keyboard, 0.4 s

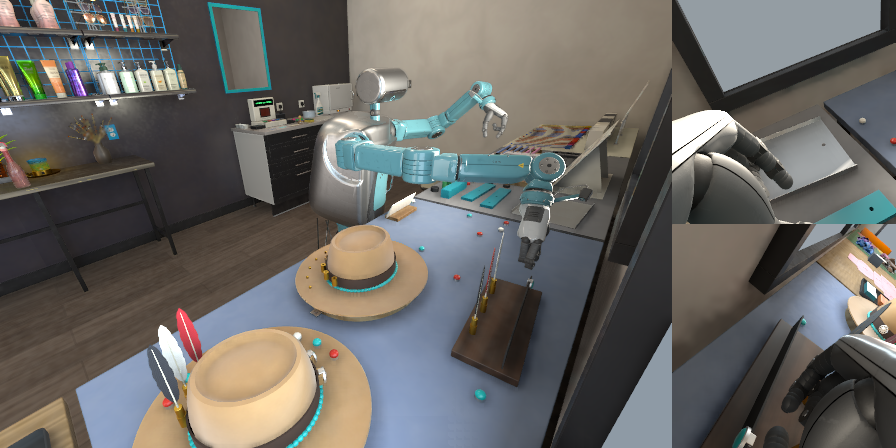R 430 417 589, 8 99 -7, -67 1 -74, 7, tips 18 31 106, 18 63 108, 6 43 74. L 649 257 1322, -29 91 -31, -73 0 69, 20, tips 15 -22 124, 16 -71 125, 7 -44 74. Base. Camera 1320, -3 44 90, 100 6 0

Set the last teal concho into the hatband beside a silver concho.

R> f12 s1 x1
